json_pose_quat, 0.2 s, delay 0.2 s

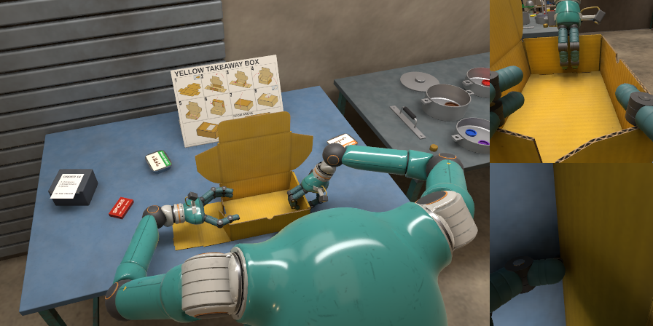R 453 -115 11, 3 40 -92, 3 92 40, 15, tips 0 -13 124, 12 19 130, -12 19 130. L 455 116 93, -4 -100 -6, -99 5 -11, 76, tips 0 46 146, 12 -47 147, -12 -47 146. Base. Camera -356 267 1029, 71 -18 -68, -27 -96 -3
{"right": {"position": [0.453, -0.115, 0.011], "rotation": [0.011, 0.016, 0.979, 0.204], "gripper": 0.015, "thumb": [0.000, -0.013, 0.124], "index": [0.012, 0.019, 0.130], "middle": [-0.012, 0.019, 0.130]}, "left": {"position": [0.455, 0.116, 0.093], "rotation": [0.469, 0.475, -0.550, 0.501], "gripper": 0.076, "thumb": [0.000, 0.046, 0.146], "index": [0.012, -0.047, 0.147], "middle": [-0.012, -0.047, 0.146]}, "base": [0.000, 0.000, 0.000]}

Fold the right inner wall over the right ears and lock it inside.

{"right": {"position": [0.452, -0.121, -0.008], "rotation": [0.004, 0.019, 0.978, 0.209], "gripper": 0.011, "index": [0.012, 0.016, 0.129], "middle": [-0.012, 0.015, 0.129]}, "left": {"position": [0.455, 0.116, 0.082], "rotation": [0.466, 0.472, -0.553, 0.504], "gripper": 0.078, "thumb": [0.000, 0.047, 0.145], "index": [0.012, -0.046, 0.147], "middle": [-0.012, -0.047, 0.147]}}
